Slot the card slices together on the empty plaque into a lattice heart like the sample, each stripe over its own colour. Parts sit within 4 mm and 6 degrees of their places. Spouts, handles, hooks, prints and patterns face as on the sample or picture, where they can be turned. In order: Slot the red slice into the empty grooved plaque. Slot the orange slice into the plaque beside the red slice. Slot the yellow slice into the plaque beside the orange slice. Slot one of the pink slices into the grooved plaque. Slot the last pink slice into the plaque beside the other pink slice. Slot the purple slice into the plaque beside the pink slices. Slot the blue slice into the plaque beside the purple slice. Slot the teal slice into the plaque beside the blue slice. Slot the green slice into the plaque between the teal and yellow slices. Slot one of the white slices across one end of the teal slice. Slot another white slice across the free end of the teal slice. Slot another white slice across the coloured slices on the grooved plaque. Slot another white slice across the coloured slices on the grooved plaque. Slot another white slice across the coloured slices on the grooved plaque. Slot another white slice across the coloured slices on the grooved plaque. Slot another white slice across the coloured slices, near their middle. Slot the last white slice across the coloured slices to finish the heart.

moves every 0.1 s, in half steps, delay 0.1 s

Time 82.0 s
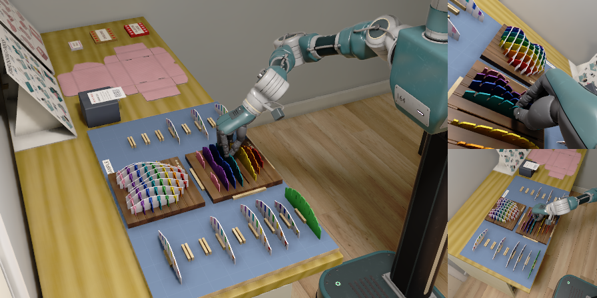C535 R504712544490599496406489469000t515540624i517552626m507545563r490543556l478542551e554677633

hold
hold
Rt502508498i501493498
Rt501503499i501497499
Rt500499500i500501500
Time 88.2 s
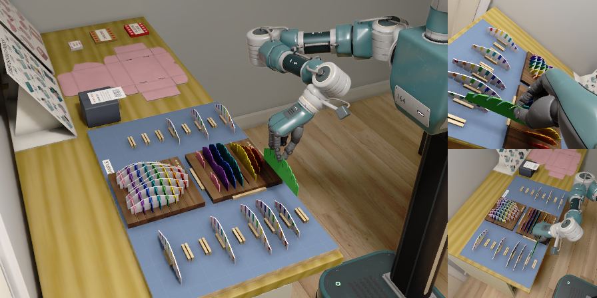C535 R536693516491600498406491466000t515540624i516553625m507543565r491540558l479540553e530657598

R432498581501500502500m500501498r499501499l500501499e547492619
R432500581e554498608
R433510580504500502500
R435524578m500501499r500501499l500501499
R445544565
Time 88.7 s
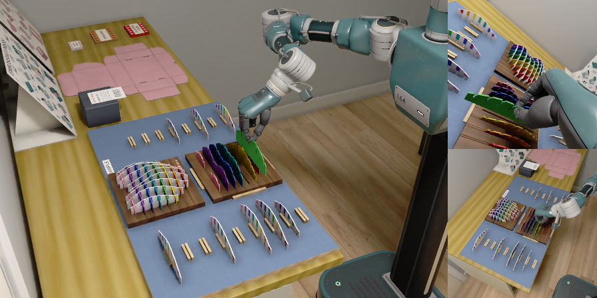C535 R517694537490600500406491466000t515540624i516553625m507545563r490541557l478541552e542655627

R459560551501500502500
R477556529
R492540512
R500520500
hold
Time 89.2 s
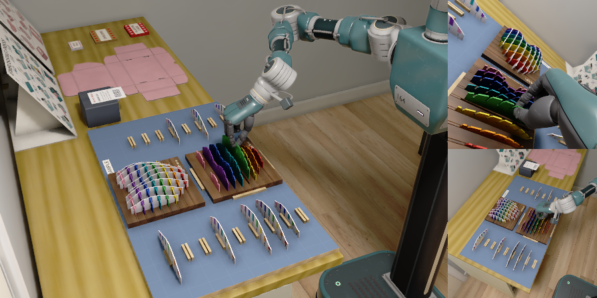C535 R509706547490600500406491466000t515540624i516553625m507545563r490542556l478542551e550657638

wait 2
R503500497
R503502497502502499500
R503506497503504497500
R502506499
R502508499
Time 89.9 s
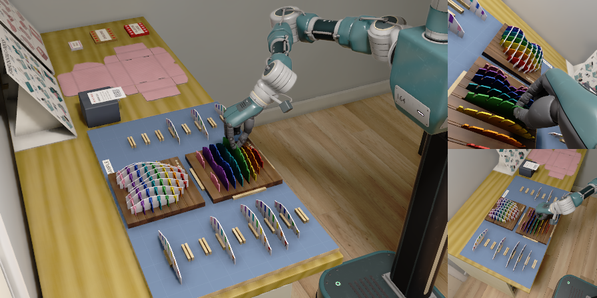C535 R509707546491600501406492467000t515540624i516553625m507545563r490542556l478542551e549658637

R503510500
R504510499
R503508497
R503506495
R505506493
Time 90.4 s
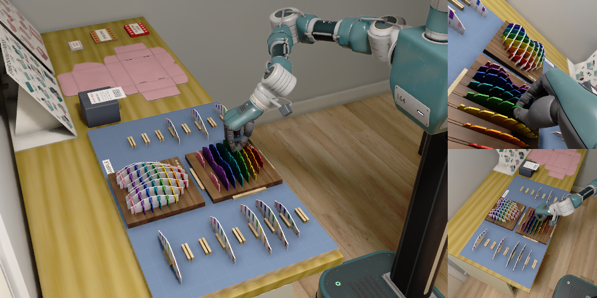C535 R509710546491600502406492468000t515540624i516553625m507545563r490542556l478542551e549659636

R505504493
R503504497497500500500
R501504502494500499500
R501506504493500498500
R501506502
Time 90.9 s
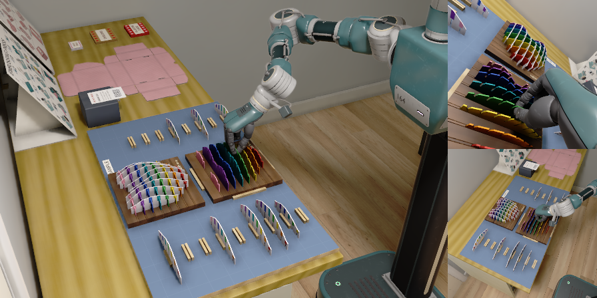C535 R509711546492600499406492468000t515540624i516553625m507545563r490542556l478542551e550659637

hold
hold
Rr500501500
Rt501503499i501496499
R503500500t500499500i500501500r500499500
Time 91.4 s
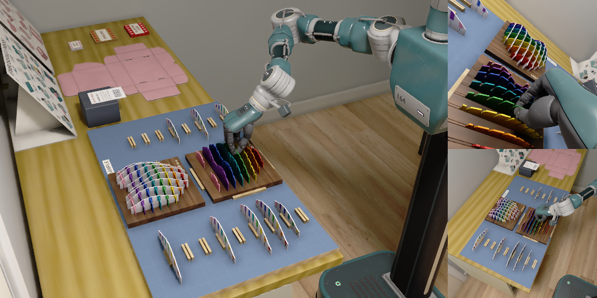C535 R509712546492600498406492468000t515540624i516553625m507545563r490542556l478542551e550659637

Rr500499500
Rt500498500i500502500
Rt500498500
Rt500497500i499503500
Ri499503500m500500502r500500501l500499501
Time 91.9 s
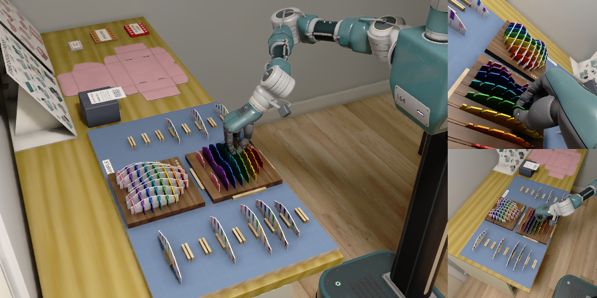C535 R509712546492600498406492468000t515538624i517555625m507545563r490542556l478542551e551659638

Rm500501504r500498503
Ri500502500m500499505r500499506l501498505
Rm500498507r500499504l500499503
R502490499i500501500m500499505r500500503l501499506
R502476499t501499500r500500502
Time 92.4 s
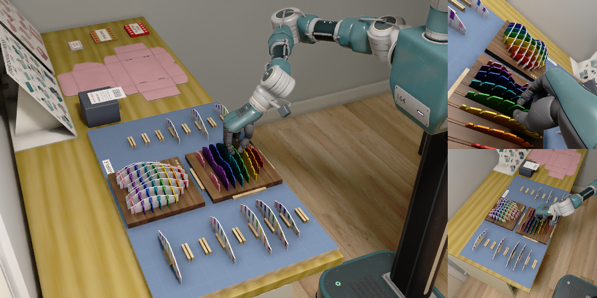C535 R509712546492600498406492468000t515536624i516558625m507544569r490540561l478540555e551659638

R503466497t500497500i499502500m499500502r500500502l501499504e499482506
R503466497m499500502r500500502l500500502
R508476491t500498500r500500502l500500501
R514488479498500501500i500501500m500500502r500500502
R528496455
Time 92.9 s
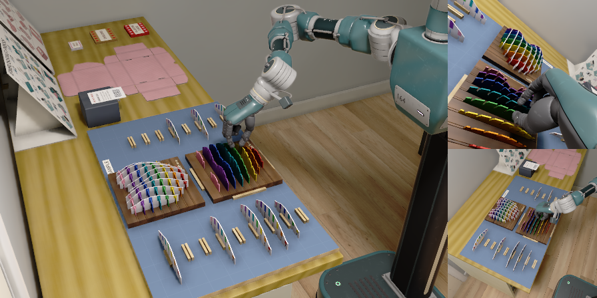C535 R510705545492600498406492468004t515533624i516560625m506544573r490540565l479539559e550656637

R541500433498502501500m500499501
R552500415
R557498408500502503500e448526406
R560498405e450524396
R560498405500500503500e458524390
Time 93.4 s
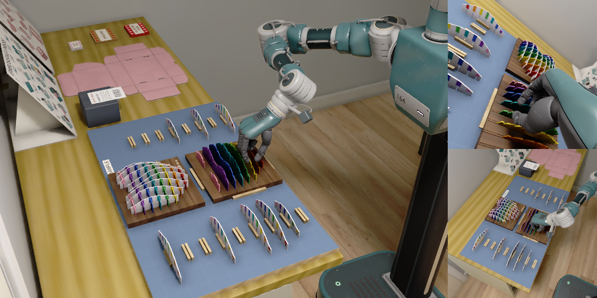C535 R521705526491600497405490469004t515533624i516560625m506543574r490540565l479539559e539662621

R560504405498502501500e467528385
R560510405498502501500e477530382
R557520408e488532386
R555532412500500503500e499534393
R543534429e505530417
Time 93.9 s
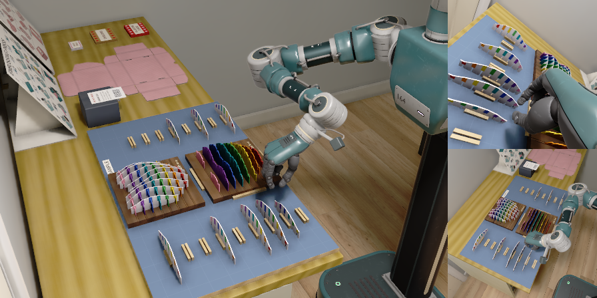C535 R536708502489599496405489470004t515533624i516560625m506543574r490540565l479539559e532670590

R531526452498500501500e507522445
R517514476
R508504491
R505500496
hold
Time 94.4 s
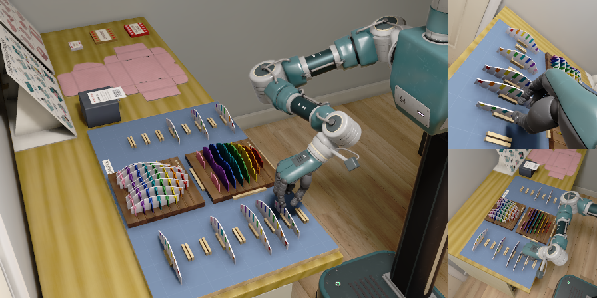C535 R541713493488599496405488471004t515533624i516560625m506543574r490540565l479539559e533675577

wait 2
R502512499
R501524502
R501530502
R503526500t500502500i500498500
R503520497t500505500i500496500
